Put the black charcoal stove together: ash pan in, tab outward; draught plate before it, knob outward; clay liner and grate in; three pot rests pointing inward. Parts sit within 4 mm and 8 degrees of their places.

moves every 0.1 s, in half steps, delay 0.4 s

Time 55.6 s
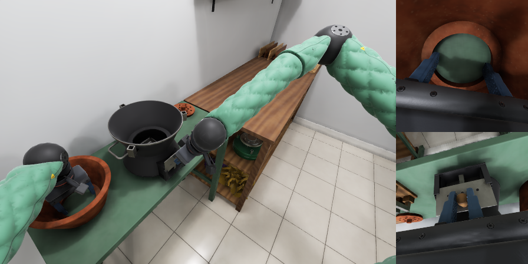C541 R490625355460586531439500421019e613533402 L409647325500600500438500421080e445571205

R504506499
R502508499
R502508501
R502508501
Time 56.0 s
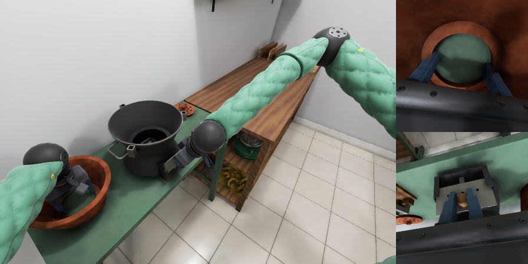C541 R490627355460586531439500421019e612535402 L409647325500600500438500421080e445571205

R504508499
R502506499
R502506501
R502508501
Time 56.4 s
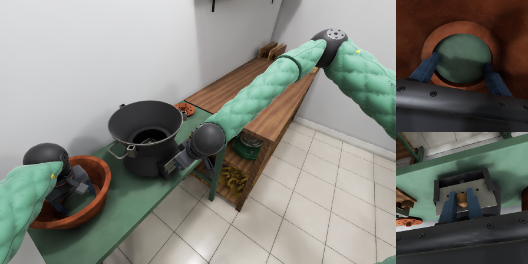C541 R490630355460586531439500421019e612536403 L409647325500600500438500421080e445571205

R502508499
R502506499
R504506499
R504504501
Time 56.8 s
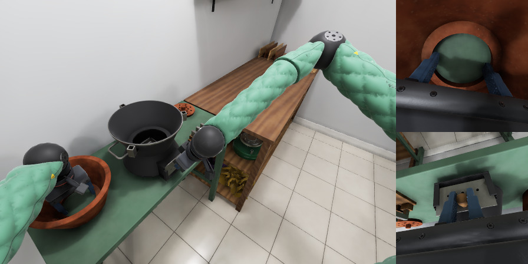C541 R490632355460586531439500421019e611538403 L409647325500600500438500421080e445571205

R502500501500500500515
hold
R502496499
hold
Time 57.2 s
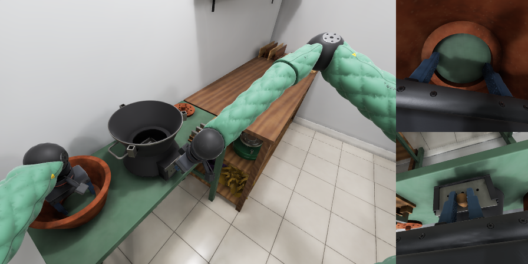C541 R490634355460586531439500421019e611539403 L409647325500600500438500421080e445571205

hold
hold
hold
hold
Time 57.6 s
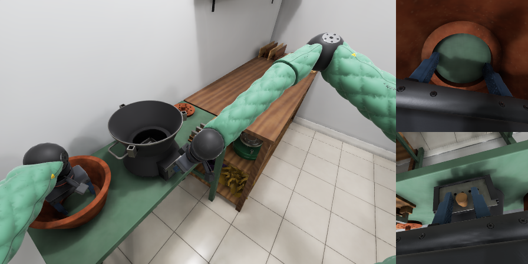C541 R490634355460586531439500421034e611539403 L409647325500600500438500421080e445571205

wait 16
R512474493 L502476499
R524454488 L502452499
R539444494e528474504 L502416499
R553450513497500497510e541478509 L506388502
R564468545494500492500 L508378502
R567490571493500490500 L505382504
R562502588493500490500 L503386505e506462523
